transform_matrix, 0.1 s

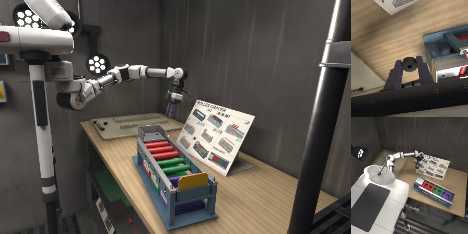R 707 -130 204, -25 3 -97, -17 -99 1, 28. Base. Camera 102 -1153 516, 51 82 -27, 85 -52 4
matrix: 0.954 -0.168 -0.249 0.707 -0.165 -0.986 0.032 -0.130 -0.250 0.011 -0.968 0.204; gripper: 0.028
base: 0.000 0.000 0.000

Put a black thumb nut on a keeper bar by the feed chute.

matrix: 0.954 -0.168 -0.247 0.706 -0.165 -0.986 0.035 -0.132 -0.249 0.008 -0.968 0.205; gripper: 0.000
base: -0.014 -0.024 0.001
